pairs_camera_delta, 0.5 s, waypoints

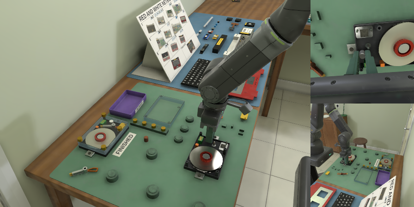R 172 104 854, 1 80 60, -42 54 -73, 12. Base. Camera 616, -2 -81 -59

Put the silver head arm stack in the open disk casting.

position x=+1 y=-4 z=-3 rotation rx=-0.2 ry=+0.0 rz=+0.0 grip=+15 | base forward=+0 left=+0 turn_left=+0.0
